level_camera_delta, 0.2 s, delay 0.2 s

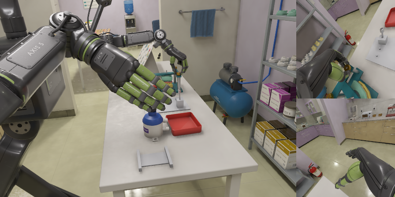R 7 168 445, 70 66 27, 36 0 -93, 96, tips 15 -12 123, 21 106 124, 4 106 125, -13 107 122, -28 104 102. L 147 377 1179, 3 100 0, -90 3 43, 16, tips 17 -30 124, 23 -62 125, 4 -60 125, -10 -43 56, -22 -42 51. Base. Camera 497, -2 41 91, 100 6 0

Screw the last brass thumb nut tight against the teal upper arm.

R500500500500500500500t500500500i500500500r500500500 L500499500500511499485t496468486i498518493m501515492r500500501l501501501 B500500500
